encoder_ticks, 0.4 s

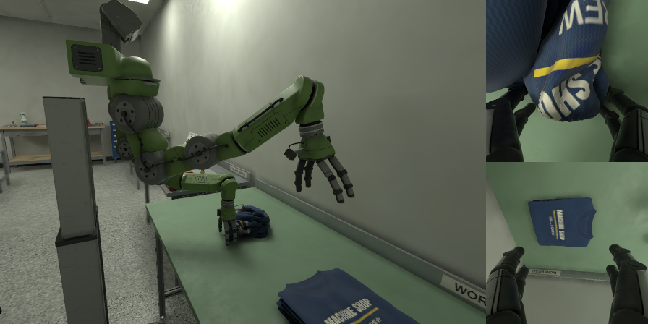R joints 45 21 77 30 123 149 -14, 483 -574 1221, 23 -13 -97, 1 99 -13, 126, tips 18 -74 147, 18 74 147, -18 74 147, -18 -74 147. L joints -34 3 35 51 145 109 -101, 456 -52 838, 0 0 -100, -17 -99 0, 105, tips 18 61 147, 18 -60 147, -18 -60 147, -18 60 147. Torso joints 817. Base. Camera -14 -1036 1435, 47 85 -22, 88 -48 3
2559,2290,2924,2386,3451,3744,1887,126,18,-74,147,18,74,147,-18,74,147,-18,-74,147,1664,2086,2450,2632,3693,3291,898,105,18,61,147,18,-60,147,-18,-60,147,-18,60,147,817,0,0,2048

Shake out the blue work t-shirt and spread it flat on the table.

2558,2290,2924,2386,3451,3744,1887,126,18,-74,147,18,74,147,-18,74,147,-18,-74,147,1665,2092,2440,2626,3699,3279,902,95,18,54,147,18,-56,147,-18,-56,147,-18,56,147,817,0,0,2048
